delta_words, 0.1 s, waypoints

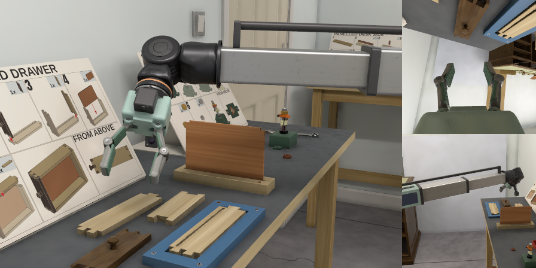R -108 225 707, -18 65 -74, 98 15 -10, 63. Camera 354, 0 23 97, 100 0 0

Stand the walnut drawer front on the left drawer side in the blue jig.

R left 25 down 42 near 25 tipnear 10 cw 12 tipright 3
